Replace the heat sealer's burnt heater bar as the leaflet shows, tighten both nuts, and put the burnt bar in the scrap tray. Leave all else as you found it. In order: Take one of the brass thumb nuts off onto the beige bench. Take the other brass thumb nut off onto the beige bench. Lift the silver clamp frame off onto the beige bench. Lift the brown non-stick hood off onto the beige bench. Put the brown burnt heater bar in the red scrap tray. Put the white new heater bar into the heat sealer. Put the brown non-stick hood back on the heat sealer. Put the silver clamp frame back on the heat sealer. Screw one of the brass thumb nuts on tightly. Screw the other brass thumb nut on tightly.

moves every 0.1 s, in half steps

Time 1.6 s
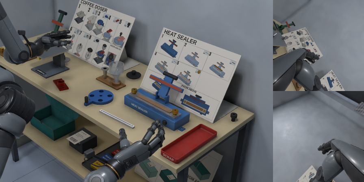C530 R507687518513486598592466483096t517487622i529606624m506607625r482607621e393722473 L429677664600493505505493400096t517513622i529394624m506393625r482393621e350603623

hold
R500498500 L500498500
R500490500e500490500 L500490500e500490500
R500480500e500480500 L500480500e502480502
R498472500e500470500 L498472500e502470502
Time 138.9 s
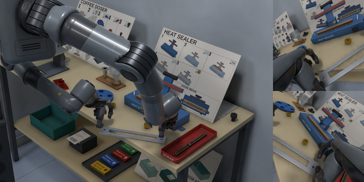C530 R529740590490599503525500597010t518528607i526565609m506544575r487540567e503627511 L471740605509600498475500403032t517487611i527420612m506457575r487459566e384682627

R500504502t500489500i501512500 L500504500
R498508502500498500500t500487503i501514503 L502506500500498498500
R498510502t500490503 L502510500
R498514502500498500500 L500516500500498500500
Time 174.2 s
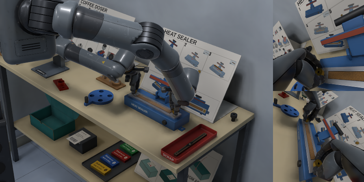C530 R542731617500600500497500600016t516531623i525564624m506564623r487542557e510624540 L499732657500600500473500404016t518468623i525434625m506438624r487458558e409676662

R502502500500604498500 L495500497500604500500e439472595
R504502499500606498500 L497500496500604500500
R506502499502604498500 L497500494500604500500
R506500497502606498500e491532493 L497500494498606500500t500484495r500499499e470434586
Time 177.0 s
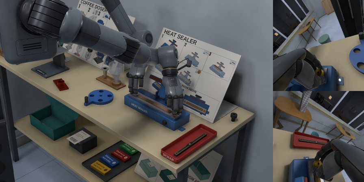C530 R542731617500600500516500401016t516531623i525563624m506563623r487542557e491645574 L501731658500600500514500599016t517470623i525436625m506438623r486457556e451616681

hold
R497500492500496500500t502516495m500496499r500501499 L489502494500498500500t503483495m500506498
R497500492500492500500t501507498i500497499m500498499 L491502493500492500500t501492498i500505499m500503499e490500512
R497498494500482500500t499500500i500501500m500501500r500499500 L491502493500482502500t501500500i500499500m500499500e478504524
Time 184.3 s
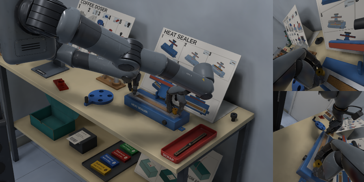C530 R542731617499600499428500569017t515529623i525562625m506561623r487542556e496647563 L498732656499600500522500402015t517470623i525435625m506441623r486457556e416678645

R500502502500520498500 L502500502502522500500
R500502502502520498500 L502498502500522498500
R500502500500522500500 L502498502500522498500
R500504500500522500500 L502500502500522500500
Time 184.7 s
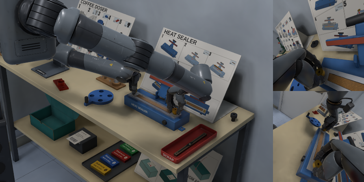C530 R542731617500600499440500580017t516528623i525562625m506561623r487542556e503641552 L498732657500600500505500400015t517470623i525435625m506441623r486457556e412678648

R500504500500522500500 L502498502500522500500
R500504500500522500500 L502498500500522500500
R500504500500522500500 L504500499500522500500
R500504498500534500500 L504500499500536498500
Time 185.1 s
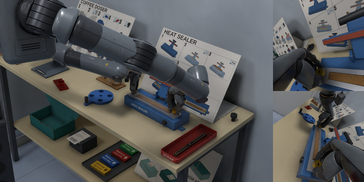C530 R542731617500600499454501589017t516528623i525562625m506561623r487542556e505639545 L498732657500600500488500401015t517469623i525435625m506441623r486457556e408679651

R502506498502566500500 L502500500500568498500
R502506498502590500500 L502500498500592500500
R502506498500602500500t504519494m500495498r500501500 L503500495502604500500
R502506500500598500500 L503500493500600498500e451466593
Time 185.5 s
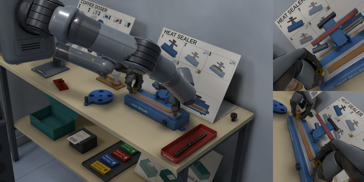C530 R542731617500600499519501598017t517528623i525562625m506560623r486543556e507633532 L498732657500600501428500431015t517469623i525434625m506440623r486457556e397677666

R500506500502586500500 L503500493498588498500
R500504500504576501500e523412575 L503500491498578500500
R502504500502578502500e509414600 L502500489498580500500
R506502497500586500500 L502500489498588498500
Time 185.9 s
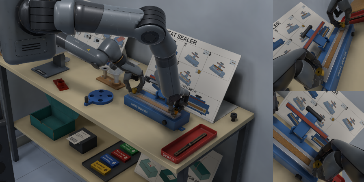C530 R542731618498600501570500571017t516527623i525561624m506560623r486543556e512614545 L499732658499600501401500486015t515469623i525435625m506439623r486457556e392667684

R508502497498592498500e488460595 L502500488498592498500t506483494m500508496
R507502495497590496500e489498557 L500500486498590500500
R507502495497584496500e493526521 L499502484496584503500
R505502493498574498500e496542501 L500502486496572503500
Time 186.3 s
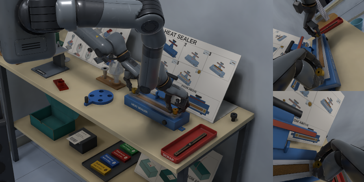C530 R542731618499600501599501515017t516527623i525561624m506560623r486543556e510611557 L500732658501600501413500549015t516470623i525436624m506440622r486457556e403647700

R503502493498562498500e497548492 L498502486496560503500e577418524
R503502493500556498500e493552493 L496502490498554502500t506480494i499510497m500506498e562446508
R503502493500556498500 L497502492500554502500e546476494
R503502495498562498500 L497502492500564502500e538506483
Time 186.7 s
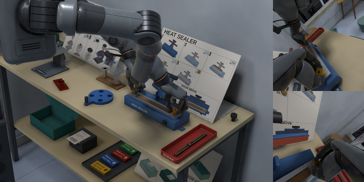C530 R542731617500600501596501472017t517527623i525561625m506560623r486543556e509621556 L500732658501600501441500581015t517470623i525436625m506441623r486457556e416635702

R501502496498570498500 L498502490500572502500e532532472
R501502496500578500500 L498502490498578502500
R502502498500588500500 L499502492499590504500
R502502498500594498500 L499502492501588504500
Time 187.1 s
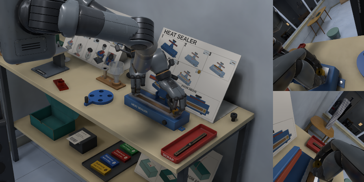C530 R542731617500600501563501422017t516528623i525562625m506560623r486543556e504629565 L501732657502600500499500600015t518470623i525436625m506442622r486457556e426640695

R502502498498590498500 L497502494501552504500
R500502500498582500500 L497502494
R500502498500558500500 L497502494498502502500
R500502498500526500500
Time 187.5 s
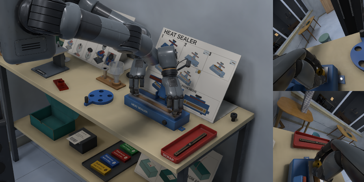C530 R542731617500600500517500401017t517528623i525562625m506561623r486543556e494638576 L501732657501600499514500599015t519470623i525435625m506442622r486457556e431641691

R500502498500508500500
hold
Lt502480494i499511497m500504498
hold
Re513498494 Le501504506
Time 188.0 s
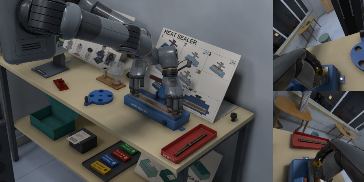C530 R542731617500600500516500401017t517528623i525562625m506561623r486543556e493638578 L501732657501600500514500599015t519470623i525435625m506442622r486457556e431641691

Re520500488 Le498508511
Re520506486 Le496514511
Re512508490 Le497514507
hold
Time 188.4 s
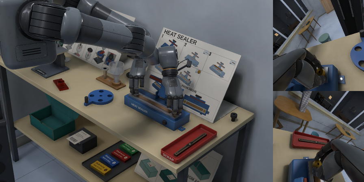C530 R542731617500600500516500401017t517529623i525563625m506561623r486543556e497639575 L501732657501600500514500599015t518470623i525436625m506442622r486457556e430643693

Lt501480494
hold
hold
hold
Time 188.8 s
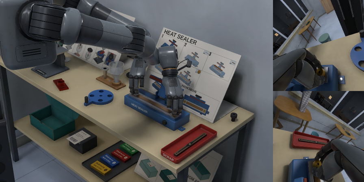C530 R542731617500600500516500401017t517529623i525563625m506561623r486543556e497639575 L501732657501600500514500599015t517470623i525436625m506442622r486457556e430643693

Re498522490
Re493538483
Re487544484
R500504500e480542489
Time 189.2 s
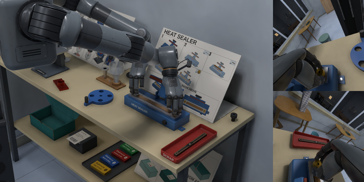C530 R542731617500600500516500401017t517529623i525563625m506561623r486543556e496645572 L501732657501600500514500599015t517470623i525436625m506442622r486457556e430643693

Ri499488496e477540494
Re475538498
Re472534503
R498502500e471532507
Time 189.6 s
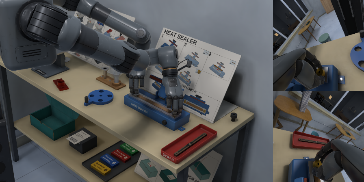C530 R542731617500600500516500401017t517529623i525563625m506561623r486543556e491653572 L501732657501600500514500599015t517470623i525436625m506442622r486457556e430643693

Re469528509
Re468524514
Re468520517
Re474514515
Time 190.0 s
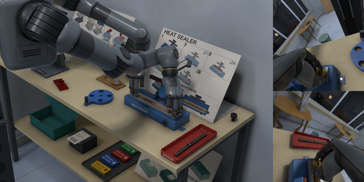C530 R542731617500600500516500401017t517529623i525563625m506561623r486543556e484658574 L501732657501600500514500599015t517470623i525436625m506442622r486457556e430643693

hold
hold
R498502500500496500500t503516496i499488496m500495499 L497502496500496502500t502482494i499509497m500504498
R498502500500492500500t501507498i500495498m500498499 L495502497500492502500t501492498i500504499m500502499
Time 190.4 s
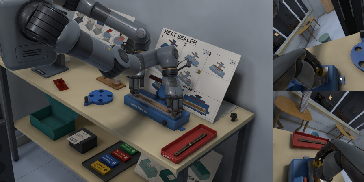C530 R542731617500600500517500401017t518529623i525563625m506561623r486543556e483659575 L501732657501600500513500599015t517470623i525436625m506442622r486457556e430643693

R498502500500482500500t500499500i500501500m500500499 L495502497498482502500t500501500i500499500m500499500
R500502500500466500500m500501500 L493502497498466502500
R502502500500436500500t499498500i500501500m500502500 L493502497498434502500t501501500i500498500m500498500
R502502500500408500500t499498500i500501500m500503500 L494502499498408502500t501501500i500497500m500498500e434480542
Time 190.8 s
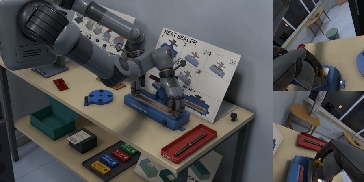C530 R542732617500600500543500410020t518527623i525565625m506563624r486543556e484665565 L500732657501600500485500599020t516474624i525435625m506440623r486457556e423643698

R498500498500410500500t500496500i500503500m500504500 L491500497498410502500t501502500i500496500m500496500
R497500496500424502500t500492501i501508500m500509501r500498504e520506413 L493500495498424502500t501507500i501493500m500489501r500502504e451488522
R500502498500432502500m500508501r500497506 L495502497496430501500t500506500m500487501r500501505e445518509
R502502500500432502500t499497501r500498507 L497502496496432501500t500504500m500491501r500501505
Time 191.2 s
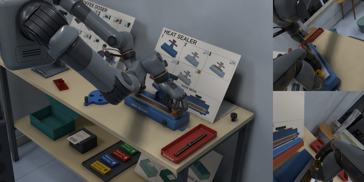C530 R542731617500600499587500452035t517520624i526572625m506571624r487541560e488667546 L500732657500600500431500573034t517479624i526428625m506429624r487458559e411641703

R502500500500432500500t499500500r500499506 L495500497498432500500t500501500m500497501r500501506
R500500498502432500500 L497498496500430500500m500501501
R502500498502424502500e525470429 L499500496500420500500r500501504
R504500497500408502500r500500501 L500502500500404500500
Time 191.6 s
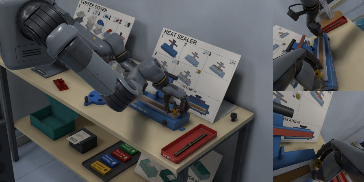C530 R542731617500600499600500504036t517520624i526573625m506573624r487540566e491663531 L499732656499600499404500527037t517480624i526427625m506427625r487459565e398657698

R504502497500394502500 L501502504500390500500
R502502500500390502500e535434445 L501502506500384500500
R502500500502400502500 L501502506502394500500
R504498499503412504500 L501504504502408500500e525550419
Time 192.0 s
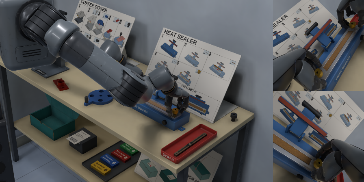C530 R542732617501600499567501574036t517520624i526573625m506573624r487540566e499651520 L499732656500600499413499451036t517480624i526427625m506427625r487460566e393677677

R502500502501422504500 L501504504500420500500
R504498501500438502500 L501502504500434502500
R504496499500456502500 L499502504502450502500
R504496497500468502500i500496499e528430548 L498500502502464502500
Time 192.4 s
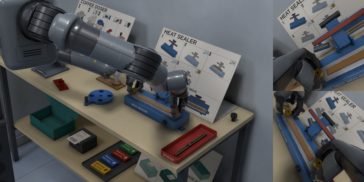C530 R543732617500600500525501597038t517520624i526577625m506573624r487540566e508634526 L499733657500600499446499416036t517480624i526427625m506427625r487460566e399682665

R502498498500472500500 L496500501500468500500
R500498498500472500500i499493499 L498500500500468500500
R496498499498470500500i499492499 L498500500500470500500
R494498501498468500500i500495499 L500498498500470500500e524500484
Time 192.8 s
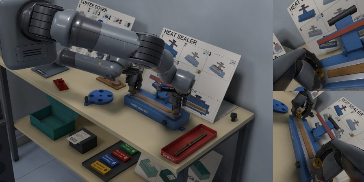C530 R543732617500600500504500600035t517520624i526572624m506573624r487540566e510629531 L499733657500600499467499406036t517480624i526427625m506427625r487460566e403684658

R498498502500464500500i500501500e485552494 L502500500500464502500
R499500504498442502500e478572512 L503500504500444502500e549498463
R502502500498422502500 L503500504500422500500
R500502500500416502500 L505500503500416500500
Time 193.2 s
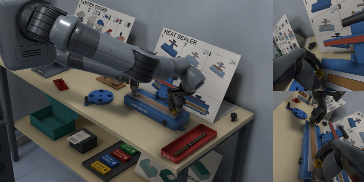C530 R543732617500600500463500593036t517520624i526572624m506573624r487540566e506641536 L499732657501600500508499400036t517480624i526427625m506427625r487460566e413683650

R500502500500418500500 L502502502498418500500e567478452
R500500502498422500500i500501500 L500500502498424500500
R498500502498448500500 L500498502500448502500
R496500501498480498500 L498500500500480502500
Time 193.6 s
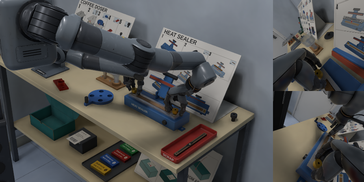C530 R542732618499600501421499562036t517520624i526573624m506573624r487540566e503644558 L500732657500600499558499418036t517480624i526427625m506427625r487460566e425678641

hold
L499498496
hold
hold
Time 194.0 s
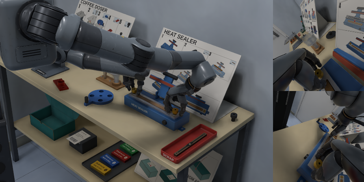C530 R542732617500600500420500560036t517520624i526573624m506573624r487540566e503644558 L499732657500600500559500419036t517480624i526427625m506427625r487460566e425678641

R501500504
L500500502
hold
R500500500
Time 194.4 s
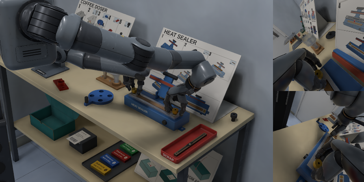C530 R542732617500600500420500560036t517520624i526573624m506573624r487540566e503644558 L500732657500600500559500419036t517480624i526427625m506427625r487460566e425678641

hold
hold
Rt500505500i500497500m500496500 Lt500495500i500505500m500505500
Rt500510500i499491500m500491500 Lt500490500i499510500m500511500
Rt500511500i499489500m500489500 Lt500498500i500501500m500502500
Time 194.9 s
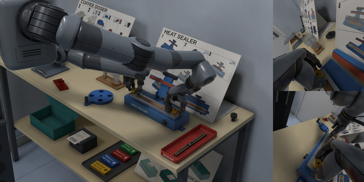C530 R542732617500600500420500560028t516525624i526570624m506569624r487540566e503644558 L500732657500600500559500419027t517476624i525431625m506432625r487460566e425678641

Rt500502500i500499500m500499500 Lt500491498i500504499m500504498r500500499
Rt501507498i500500499m500499499r500500499 Lt501485496i500506498m500506497r500500497
Rt502514495i500496498m500497497r500500497 Lt502478493i499511497m500510496
Rt502519494i499492498m500493497 Lt502481494m500509497r500500497
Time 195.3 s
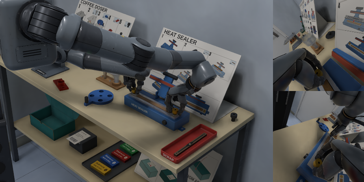C530 R543732617500600500420500560020t516529623i525566624m506565624r487540566e503644558 L500732657500600500559500419018t517471623i525437623m506435624r487459564e426678641

Rr500500497 Lr500500497
R498498502500510500500t503517495i499491498m500493498r500500497 L498498502500510500500m500510497e491504518
R498498502500536500500t503518494r500500497 L498498502500538500500r500500497e473512543
R498498502500560500500i499491498r500500497e513510398 L496498501502560500500
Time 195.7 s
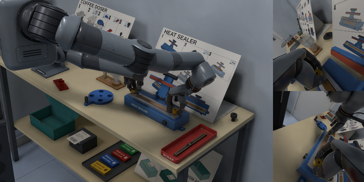C530 R543732617500600499428501570016t516531623i525565624m506562623r487540561e504644552 L500732657500600499548500412016t518470623i525439623m506436624r487459561e423679645

R498498500500572500500r500500497 L496498499502572500500i500504499r500499497
R498498500502580498500 L496498499500580500500
R498498500502586498500e505478410 L494498499500586500500
R498498500502578500500r500501499 L494498499500578500500t498484495r500499498
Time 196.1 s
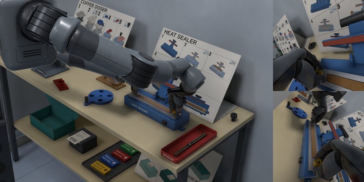C530 R543732617501600499471502596016t516531623i525565624m506562623r487540558e505643530 L500732657500600500500500400015t519469623i525438623m506436624r487459558e411682657

R500498502502566500500 L494498501500566500500
R498498502502558500500e490508463 L494498501500560500500
R498498502502560500500r500501499 L494498501500562498500
R499498504502564500500 L494498501500566498500
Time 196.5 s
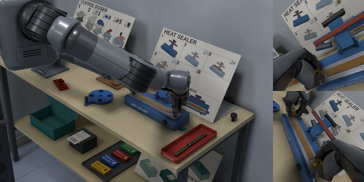C530 R543732617499600499520501598016t516531623i525565624m506562623r487541558e503644522 L500733657500600500452500412015t519469623i525438623m506436624r486458556e402680669

R499498504502566498500 L494498501500566500500
R501498504500574498500 L494498501500574500500
R501498504500590498500 L494500501500588500500t497485495i500506498m500510495r500499500e471446580
R503498504500600498500 L494500501500600498500
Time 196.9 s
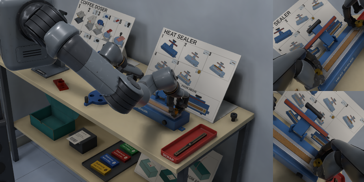C530 R542732616499600500574501568016t516531623i525565624m506562623r487542557e492659520 L499733656500600500409500458015t518468623i525438623m506435624r486457556e395672683

R503496504500606498500 L496500501500604498500
R503496504499602496500 L496500503500600500500
R505498503499594496500e473534580 L498500502498594500500
R505496503498586498500 L500500502498584500500
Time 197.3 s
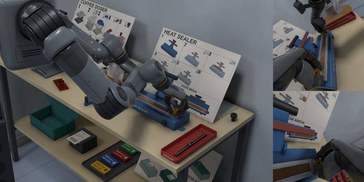C530 R542732617500600501600500500016t515530623i525564624m506562623r487542557e484671533 L499733657500600501405500530015t516468622i525439623m506434624r486457556e400654699

R503496504498574500500t505520494m500495498r500501499 L500500502498572500500
R503496504498562500500 L501500504498560500500
R503496504498556498500 L503500506500554500500e566432507
R502496502498554498500e498492561 L505500505502552500500
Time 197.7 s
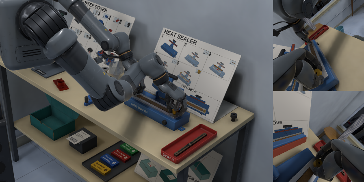C530 R542732617500600500588500453016t515531623i525564624m506562623r486543556e480673548 L499733657500600500430500571015t516469623i525439623m506434624r486457556e415635704

R502496502500562500500 L507500505502562500500e528518483
R505496503500570500500 L507500503500570500500e516550475
R505496503498578500500 L507498503498578500500
R505496503498590502500t506519494m500494498e504442607 L509500503500590500500
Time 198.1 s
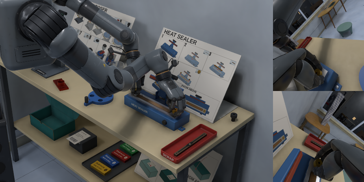C530 R542732617501600501553500415016t515531623i525564624m506563623r486543556e479669564 L499733657500600500474500596015t517469623i525439623m506435624r486457556e421641700

R502496502498586502500 L508500501500586498500
R502496500498550500500e508448561 L508498499500550500500
R500494500498516500500 L508498497500516500500
hold
